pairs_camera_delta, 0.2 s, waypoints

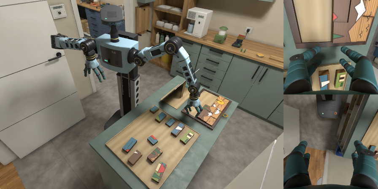R -322 -124 1066, -2 75 66, 88 32 -34, 112, tips 19 -66 131, 19 66 131, -19 66 131, -19 -66 131. L 381 135 1149, 15 82 55, 74 27 -62, 49, tips 18 32 131, 19 -32 131, -19 -32 131, -19 32 131. Base. Camera 1787, 2 -75 -66

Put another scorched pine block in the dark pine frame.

R: position x=+0 y=-1 z=+0 rotation rx=-0.1 ry=+0.0 rz=-0.1 | L: position x=-90 y=+23 z=-27 rotation rx=+4.4 ry=-4.0 rz=+3.9 grip=-1 thumb thumb_x=+0 thumb_y=+0 thumb_z=+0 middle middle_x=+0 middle_y=+0 middle_z=+0 ring ring_x=+0 ring_y=+0 ring_z=+0 | base forward=+0 left=+0 turn_left=+0.0
